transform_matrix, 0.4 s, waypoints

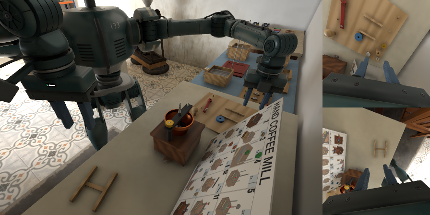R 496 -118 273, 0 -1 -100, -50 -86 1, 40. L 518 434 156, -2 0 -100, 77 64 -1, 42. Base. Camera 804 -62 512, -72 32 -62, 42 91 -2
right matrix: 0.864 -0.503 -0.002 0.496 -0.503 -0.864 -0.006 -0.118 0.001 0.006 -1.000 0.273; gripper: 0.040
left matrix: -0.644 0.765 -0.015 0.518 0.765 0.644 -0.001 0.434 0.009 -0.012 -1.000 0.156; gripper: 0.042
base: 0.000 0.000 0.000

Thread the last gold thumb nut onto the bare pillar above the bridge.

right matrix: 0.864 -0.503 -0.003 0.496 -0.503 -0.864 -0.006 -0.118 0.001 0.007 -1.000 0.273
left matrix: -0.643 0.766 -0.006 0.522 0.766 0.643 0.002 0.475 0.005 -0.004 -1.000 0.061
